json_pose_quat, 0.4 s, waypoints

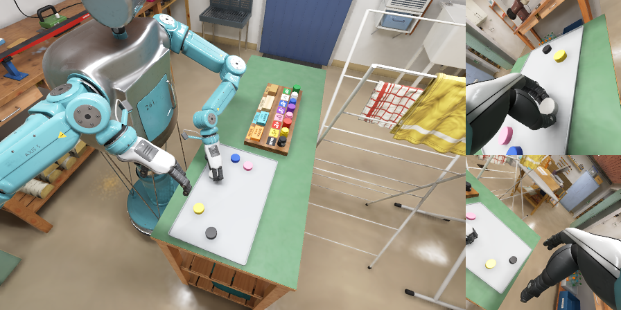R 368 -330 308, 0 0 -100, 100 0 0, 96, tips 15 -12 123, 21 106 124, 4 106 125. L 395 -88 20, 0 0 -100, -71 71 0, 31, tips 15 -23 124, 24 -71 125, 6 -69 125. Base. Camera 602 -576 797, -17 60 -78, 95 32 4
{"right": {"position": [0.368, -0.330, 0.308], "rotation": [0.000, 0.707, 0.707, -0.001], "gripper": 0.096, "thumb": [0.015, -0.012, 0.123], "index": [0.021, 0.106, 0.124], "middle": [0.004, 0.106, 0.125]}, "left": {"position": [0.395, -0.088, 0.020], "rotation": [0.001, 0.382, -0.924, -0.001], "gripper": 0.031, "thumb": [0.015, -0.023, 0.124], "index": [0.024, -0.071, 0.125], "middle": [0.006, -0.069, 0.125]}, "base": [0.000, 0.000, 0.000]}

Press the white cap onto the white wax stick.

{"right": {"position": [0.369, -0.330, 0.307]}, "left": {"position": [0.395, -0.088, 0.028], "rotation": [0.000, 0.386, -0.923, 0.000], "gripper": 0.015, "thumb": [0.018, -0.060, 0.110], "index": [0.022, -0.052, 0.120], "middle": [0.005, -0.052, 0.118]}}
